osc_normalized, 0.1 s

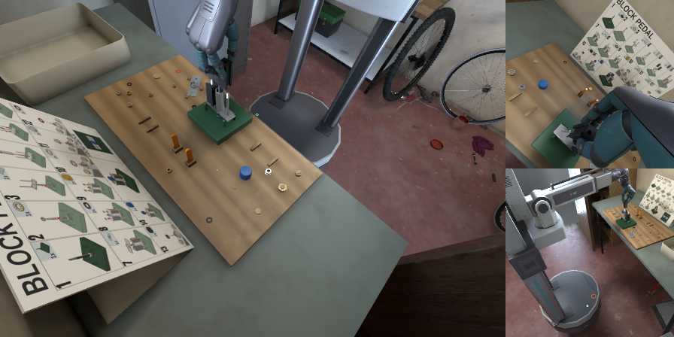R 670 -28 1008, -28 2 -96, 96 -6 -29, 20, tips 15 28 122, 24 62 123, 6 64 123, -8 29 64, -17 31 56. Base. Camera 1005 237 1325, -46 -21 -86, -57 82 11

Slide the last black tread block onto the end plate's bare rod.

[-0.008, -0.004, -0.004, 0.002, -0.002, -0.035, 0.89, 0.000, 0.000, 0.000, 0.000, 0.000, 0.000, 0.000, 0.000, 0.000, 0.000, 0.000, 0.000, 0.000, 0.000, 0.000, 0.000, 0.000, 0.000]
